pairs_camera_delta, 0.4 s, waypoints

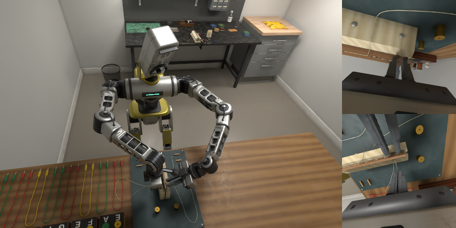R -76 324 859, -7 69 72, 19 72 -67, 1. L -8 320 875, -84 47 27, 18 72 -67, 14. Base. Camera 1808, 7 -69 -72

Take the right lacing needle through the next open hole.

R: position x=+4 y=+0 z=+1 grip=-1 | L: position x=+0 y=+0 z=-1 | base forward=+0 left=+0 turn_left=+0.0
